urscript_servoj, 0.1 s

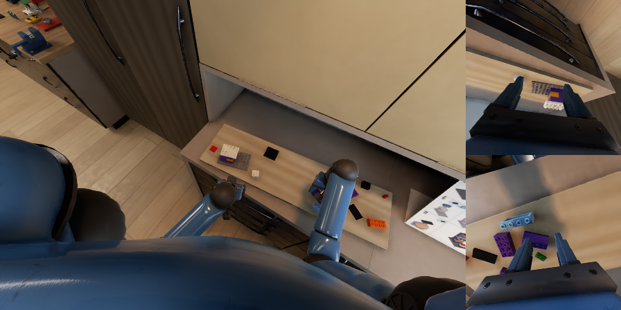R joints 10 2 106 0 -108 12, 440 -279 829, 0 0 -100, 37 93 1, 45. L joints -36 -20 128 -16 -82 31, 372 79 867, 50 -3 -86, 5 100 0, 77. Torso joints 686. Base. Camera 96 16 1596, 50 12 -86, 23 -97 0
servoj([0.1775, 0.0390, 1.8493, 0.0046, -1.8844, 0.2055]) # right
rq_move(132) # right
servoj([-0.6272, -0.3535, 2.2407, -0.2791, -1.4375, 0.5492]) # left
rq_move(45) # left
set_torso([0.686])
set_base([0.000, 0.000, 0.0000])

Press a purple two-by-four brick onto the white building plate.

servoj([0.3164, 0.0361, 1.8271, -0.0008, -1.8624, 0.1079]) # right
set_base([0.000, 0.000, -0.0002])
